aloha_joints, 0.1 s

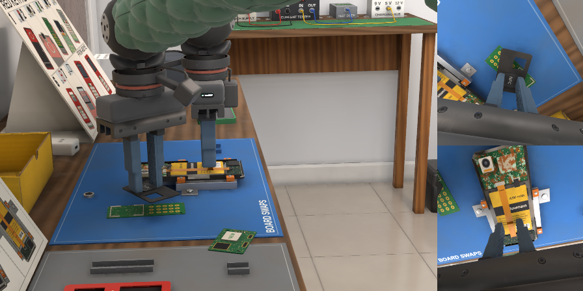R joints -44 139 40 126 110 -60 74, 617 -201 40, 0 0 -100, -16 -99 0, 22. L joints 111 16 -109 99 -72 74 14, 721 -108 44, 0 0 -100, 90 44 0, 21. Torso joints 461. Camera 797 807 364, -18 -94 -29, -98 20 -2
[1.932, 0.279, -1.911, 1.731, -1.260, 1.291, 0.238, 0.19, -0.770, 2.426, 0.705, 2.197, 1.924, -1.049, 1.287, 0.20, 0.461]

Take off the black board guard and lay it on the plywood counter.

[1.944, 0.329, -1.938, 1.758, -1.264, 1.280, 0.380, 0.00, -0.778, 2.423, 0.697, 2.199, 1.910, -1.035, 1.291, 0.20, 0.461]
